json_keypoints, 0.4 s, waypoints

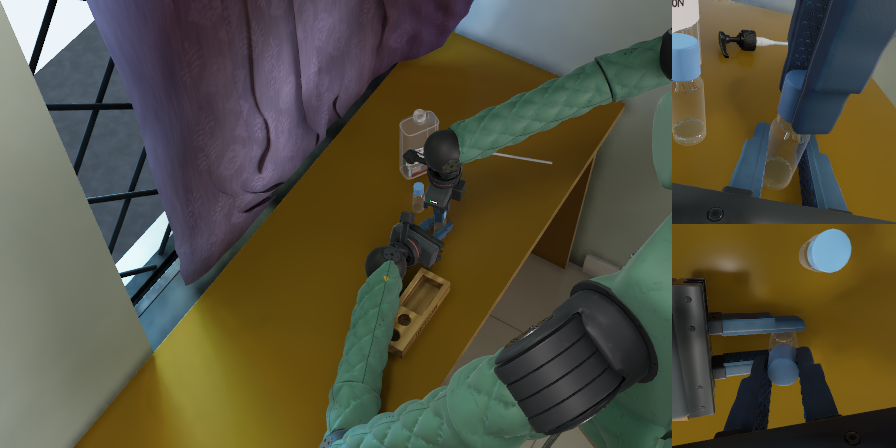R 689 -86 85, -1 0 -100, 50 -87 0, 22. L 691 -90 33, 23 -92 -31, -97 -24 0, 24. Base. Camera -255 763 1860, 49 -30 -82, -58 -81 -5
{"right": {"points": [689.6, -86.3, 205.4, 678.2, -68.2, 85.4, 699.3, -104.6, 85.3]}, "left": {"points": [664.1, 20.5, 70.1, 670.1, -95.5, 32.8, 712.8, -84.9, 32.7]}, "base": [0.0, 0.0, 0.000]}

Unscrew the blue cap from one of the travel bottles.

{"right": {"points": [690.7, -86.7, 204.9, 676.2, -62.1, 85.0, 704.5, -110.5, 84.8]}, "left": {"points": [663.0, 21.3, 69.5, 680.6, -91.8, 32.1, 700.0, -87.0, 32.1]}}
